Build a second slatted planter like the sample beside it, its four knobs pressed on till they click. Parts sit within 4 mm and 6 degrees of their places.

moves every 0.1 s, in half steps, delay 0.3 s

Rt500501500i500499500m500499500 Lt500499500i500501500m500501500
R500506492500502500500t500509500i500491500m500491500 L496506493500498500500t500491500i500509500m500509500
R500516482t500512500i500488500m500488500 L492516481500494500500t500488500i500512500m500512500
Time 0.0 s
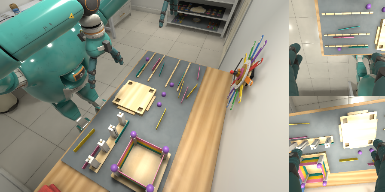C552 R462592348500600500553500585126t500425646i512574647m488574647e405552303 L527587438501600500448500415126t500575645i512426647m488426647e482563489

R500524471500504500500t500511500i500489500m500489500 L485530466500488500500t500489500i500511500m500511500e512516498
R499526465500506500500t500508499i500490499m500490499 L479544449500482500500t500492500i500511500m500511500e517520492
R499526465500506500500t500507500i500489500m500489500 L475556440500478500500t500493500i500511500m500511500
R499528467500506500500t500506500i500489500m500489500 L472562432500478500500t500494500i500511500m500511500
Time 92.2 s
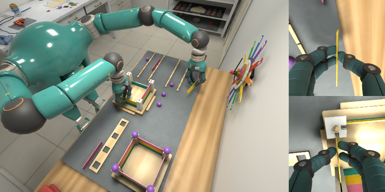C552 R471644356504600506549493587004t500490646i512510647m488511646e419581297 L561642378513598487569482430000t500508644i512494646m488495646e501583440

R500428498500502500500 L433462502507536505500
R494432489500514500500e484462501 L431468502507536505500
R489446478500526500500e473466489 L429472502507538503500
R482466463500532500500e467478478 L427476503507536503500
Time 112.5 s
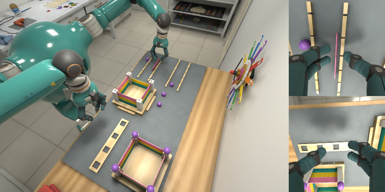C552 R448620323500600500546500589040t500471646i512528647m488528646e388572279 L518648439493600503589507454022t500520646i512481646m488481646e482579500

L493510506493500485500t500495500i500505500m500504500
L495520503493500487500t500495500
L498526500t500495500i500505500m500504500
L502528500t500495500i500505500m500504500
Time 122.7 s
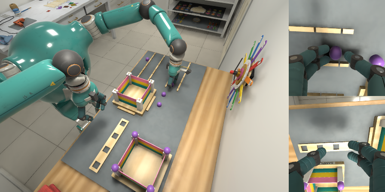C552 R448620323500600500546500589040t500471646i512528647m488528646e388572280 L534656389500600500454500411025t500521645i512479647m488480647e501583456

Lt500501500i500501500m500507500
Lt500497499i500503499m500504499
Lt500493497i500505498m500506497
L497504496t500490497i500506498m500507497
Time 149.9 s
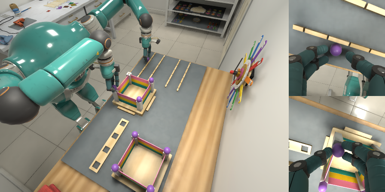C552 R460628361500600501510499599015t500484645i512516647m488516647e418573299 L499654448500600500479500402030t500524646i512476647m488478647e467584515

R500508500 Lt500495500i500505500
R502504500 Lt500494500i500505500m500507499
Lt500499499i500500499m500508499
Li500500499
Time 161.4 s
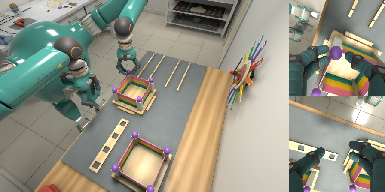C552 R443620339500600500510500599044t500469645i512530647m488530647e395571283 L475631390498600500599502489029t500523645i512477646m488478646e493564463

L516482501
L525494501
L523506501
L512516500
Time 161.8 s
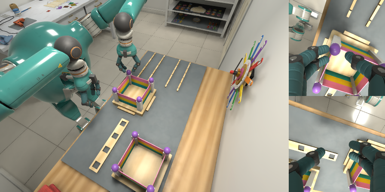C552 R443620339500600500510500599044t500469645i512530647m488530647e395571283 L476627390498600500599502489028t500523645i512478646m488478646e493562464

L502522500
L498526500t500500501
L500528500i500498501m500498501
L502526502500500500500m500496502
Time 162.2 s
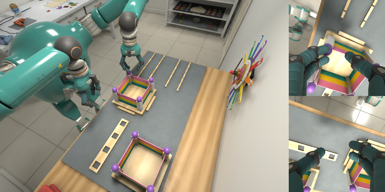C552 R443620339500600500510500599044t500469645i512530647m488530647e395571283 L480627390498600500599502490028t500523645i512479646m488479646e493564465

L502516502i500495504m500495504
L502496502i500494505m500494504e496492499
L496486501i500493505m500493504e493486497
L482488500e493486497
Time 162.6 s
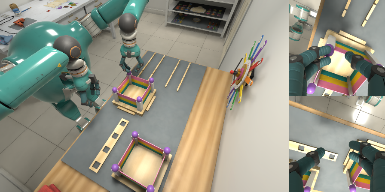C552 R442620339500600500510500599044t500469645i512530647m488530647e395571283 L480628390497600499599503489025t500524646i512482644m488482644e493564465

L474496501i500501499m500500499
L478510501m500502499
L485518499i500503498
L494524499
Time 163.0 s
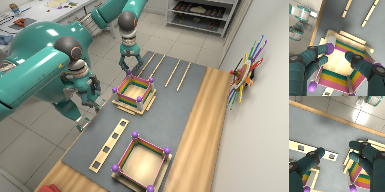C552 R443621339500600500510500599044t500469645i512530647m488530647e395571283 L478626390497600499599502489031t500524646i512475649m488476648e492562465

L500520500
hold
L500502500
hold
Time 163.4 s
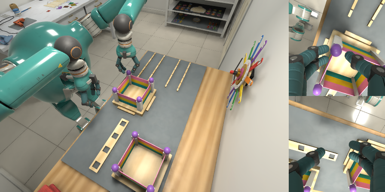C552 R443620339500600500510500599044t500469645i512530647m488530647e395571283 L475629390498600500599502489029t500524646i512478647m488477647e493563464

hold
L500504498t500494500i500505500m500506500
L498508498
L498508498t500494500i500505500m500506500
L500504500t500494500i500505500m500506500
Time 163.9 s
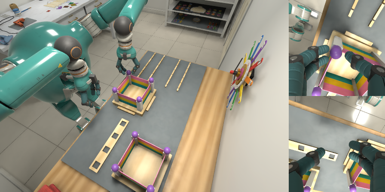C552 R443620339500600500510500599044t500469645i512530647m488530647e395571283 L475631390498600500599502489029t500524646i512478647m488477647e493563463

Lt500499500i500501500m500506500
Lm500506499
Lm500507499
Lt500493498i500504499m500502499
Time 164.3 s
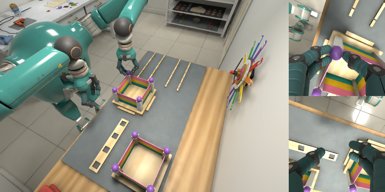C552 R443620339500600500510500599044t500469645i512530647m488530647e395571283 L475632390498600500599502489018t500518646i512482647m488484647e493564463

L500498500t500489496i500507498m500504498
L500494500
Lt500491497m500505498
L500496500
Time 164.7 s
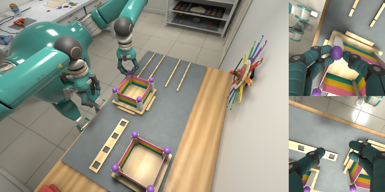C552 R443620339500600500510500599044t500469645i512530647m488530647e395571283 L475632390498600500599502489016t500518646i512482647m488488647e493564463

Li500508497
hold
Lt500494498i500506498m500504499
L500504500t500498499i500502499m500501499
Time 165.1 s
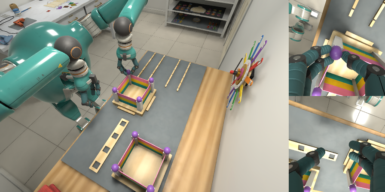C552 R443620339500600500510500599044t500469645i512530647m488530647e395571283 L475631390498600500599502489014t500516646i512482647m488487647e493563463

L500508500t500501500i500499500m500499500
Lt500502500i500498500m500498500
Lt500503500i500497500m500496500
Lt500504500i500496500m500495500
L500498500t500511500i500489500m500486500
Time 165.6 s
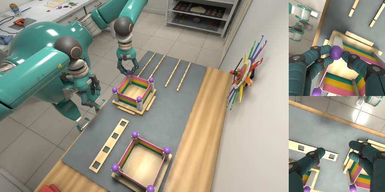C552 R443620339500600500510500599044t500469645i512530647m488530647e395571283 L475632390498600500599502489016t500517646i512482647m488487647e493564463

L500482500t500512500m500486500
L501464504
L506448521t500504499i500497499
L513442544502500498500
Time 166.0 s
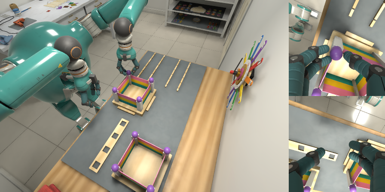C552 R443620339500600500510500599044t500469645i512530647m488530647e395571283 L475632390498600500599502489027t500522646i512477647m488481647e493564463

L519450572
L525466591502500498500
L528484596
L524498589502500498500
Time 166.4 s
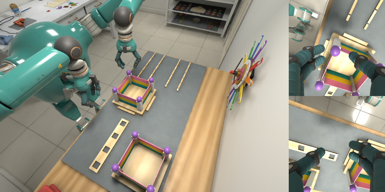C552 R443620339500600500510500599044t500469645i512530647m488530647e395571283 L476622394498600500599502490044t500531645i512470647m488470647e491562469

L516514558
L507524525
L501518506
L500506502
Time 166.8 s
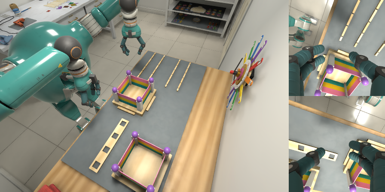C552 R443620339500600500510500599044t500469645i512530647m488530647e395571283 L482617414500600499599500489044t500531645i512470646m488470647e485568489

hold
L500500500
hold
hold
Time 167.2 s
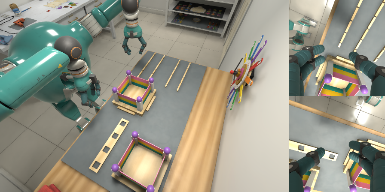C552 R443620339500600500510500599044t500469645i512530647m488530647e395571283 L483620417500600500599500489044t500531645i512470646m488470647e484570493

hold
hold
hold
hold
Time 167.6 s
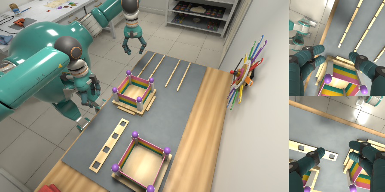C552 R443620339500600500510500599044t500469645i512530647m488530647e395571283 L483620417500600500599500489044t500531645i512470646m488470647e484570492

hold
hold
hold
hold
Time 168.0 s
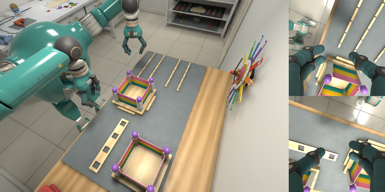C552 R443620339500600500510500599044t500469645i512530647m488530647e395571283 L483620417500600500599500489044t500531645i512470646m488470647e484570492

done
